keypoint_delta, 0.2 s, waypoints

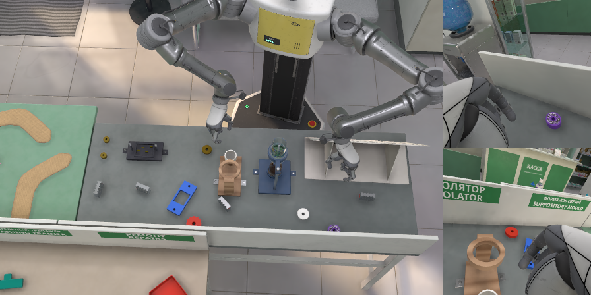R -32 1808 971, 26 95 -18, -58 0 -81, 34, tips 14 16 125, 16 85 126, 7 47 80, -11 43 71. L 393 1772 784, -26 95 -18, -75 -8 66, 38, tips 13 -14 128, 16 -88 129, 7 -48 80, -10 -44 71. Base. Camera 2812, -2 89 45, 100 2 0

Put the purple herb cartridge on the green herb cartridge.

R489508504501500504495499497t500500500i500500500m500500500r500500499 L503544471506500482502496491t500500501i500500500m500500500r500500500 B500500500
